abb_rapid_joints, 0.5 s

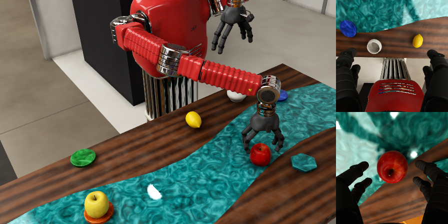R joints 102 5 -111 47 108 -79 -21, 675 -63 72, 0 0 -100, 50 86 0, 86, tips 18 -51 146, 18 51 146, -18 51 146, -18 -50 146. L joints 127 23 -86 107 -59 97 -4, 393 35 334, 0 0 -100, 0 -100 0, 126, tips 18 74 147, 18 -74 147, -18 -74 147, -18 74 147. Torso joints 336. Camera 1339 -845 955, -69 42 -59, 55 83 -5
T_ROB_R: MoveAbsJ [101.9,4.8,-110.8,46.8,107.6,-78.8,-20.5], vmax, fine, tool0;
T_ROB_R: g_MoveTo 86.3;
T_ROB_R: Set_thumb [18.4,-50.9,146.5];
T_ROB_R: Set_index [18.4,51.4,146.5];
T_ROB_R: Set_middle [-18.4,51.1,146.5];
T_ROB_R: Set_ring [-18.4,-50.3,146.1];
T_ROB_L: MoveAbsJ [127.3,23.5,-86.0,106.6,-58.8,96.7,-4.0], vmax, fine, tool0;
T_ROB_L: g_MoveTo 126.1;
T_ROB_L: Set_thumb [18.4,74.0,146.6];
T_ROB_L: Set_index [18.4,-74.0,146.6];
T_ROB_L: Set_middle [-18.4,-74.0,146.6];
T_ROB_L: Set_ring [-18.4,74.1,146.5];
Set_torso [335.7];

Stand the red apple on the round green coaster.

T_ROB_R: MoveAbsJ [98.7,3.7,-112.9,44.6,107.5,-75.4,-21.5], vmax, fine, tool0;
T_ROB_R: g_MoveTo 74.7;
T_ROB_R: Set_thumb [18.4,-45.9,146.4];
T_ROB_R: Set_index [18.4,39.2,146.4];
T_ROB_R: Set_middle [-18.4,39.4,146.5];
T_ROB_R: Set_ring [-18.4,-39.1,146.1];
T_ROB_L: MoveAbsJ [127.2,23.5,-86.0,106.7,-58.9,96.7,-4.0], vmax, fine, tool0;
